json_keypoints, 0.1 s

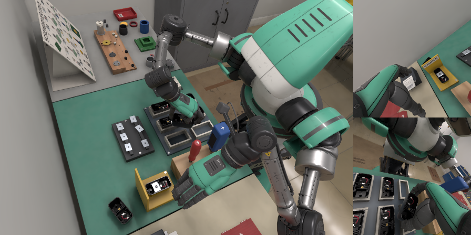R 448 -75 887, 1 1 -100, -83 55 0, 75, tips 15 1 124, 24 90 125, 6 91 125, -10 43 56, -22 41 51. L 570 189 1003, 0 1 -100, -100 -1 0, 96, tips 15 12 123, 21 -106 124, 4 -106 125, -13 -107 122, -28 -104 102. Base. Camera 775 337 1584, -35 -49 -80, -89 45 11
{"right": {"points": [447.2, -76.3, 1007.1, 488.0, -101.5, 887.2, 408.9, -48.9, 886.9], "thumb": [15.0, 0.5, 124.3], "index": [23.6, 90.4, 125.3], "middle": [6.3, 90.6, 125.3], "ring": [-9.9, 43.2, 55.6], "little": [-21.7, 41.5, 50.7]}, "left": {"points": [569.4, 187.8, 1122.6, 511.6, 188.6, 1002.6, 627.6, 189.2, 1002.7], "thumb": [15.1, 12.0, 123.1], "index": [21.1, -105.7, 124.2], "middle": [4.0, -106.2, 125.3], "ring": [-12.5, -106.9, 121.5], "little": [-28.1, -104.4, 102.2]}, "base": [0.0, 0.0, 0.000]}

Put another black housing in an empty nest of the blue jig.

{"right": {"points": [402.1, -59.1, 1006.5, 440.6, -69.3, 886.4, 363.0, -48.4, 886.6], "thumb": [16.0, 19.7, 124.8], "index": [22.7, 79.5, 125.5], "middle": [6.1, 80.6, 124.3], "ring": [-10.0, 43.5, 55.3], "little": [-21.0, 40.7, 51.3]}, "left": {"points": [569.6, 187.9, 1122.6, 511.7, 188.7, 1002.5, 627.7, 189.4, 1002.7]}, "base": [0.1, -0.1, 0.000]}
